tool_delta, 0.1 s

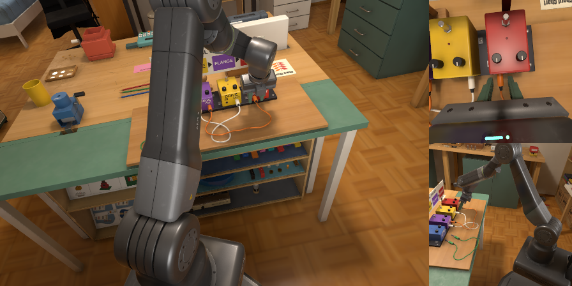R 78 573 795, -5 93 36, 99 0 15, 32. Camera 631, -9 70 71, 99 13 0

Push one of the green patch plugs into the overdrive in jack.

R499497482
